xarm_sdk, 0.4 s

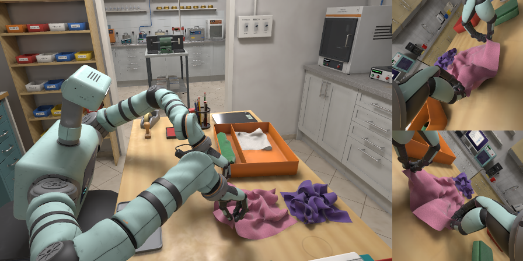R 577 -295 970, 2 1 -100, 98 18 2, 0, tips 13 34 103, 17 45 104, 4 46 104. L 574 -143 970, 2 -1 -100, -92 40 -2, 0, tips 13 -33 104, 18 -44 105, 3 -45 105. Base. Camera 430 -789 1448, 11 90 -41, 99 -13 -3
right.set_servo_cartesian([576.6, -295.2, 969.6, 179.1, -0.1, 100.1])
right.set_gripper_position(0)
right.move_thumb(12.5, 34.2, 102.8)
right.move_index(17.2, 45.4, 104.4)
right.move_middle(3.8, 46.1, 104.0)
left.set_servo_cartesian([573.5, -142.9, 969.6, -178.9, 0.1, -113.7])
left.set_gripper_position(0)
left.move_thumb(12.9, -32.7, 103.8)
left.move_index(17.5, -44.2, 105.2)
left.move_middle(3.2, -44.8, 104.5)
base.move(0.0, 0.0, 0.0)

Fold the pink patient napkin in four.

right.set_servo_cartesian([563.3, -289.2, 990.1, 177.2, 0.5, 100.1])
right.move_thumb(13.2, 39.3, 100.7)
right.move_index(16.8, 40.9, 102.8)
right.move_middle(3.8, 46.2, 103.8)
left.set_servo_cartesian([560.9, -116.9, 990.0, -177.4, 0.9, -113.4])
left.move_thumb(14.0, -41.4, 100.6)
left.move_index(17.0, -38.0, 102.9)
left.move_middle(3.4, -42.4, 103.5)
base.move(0.0, -0.1, 0.0)
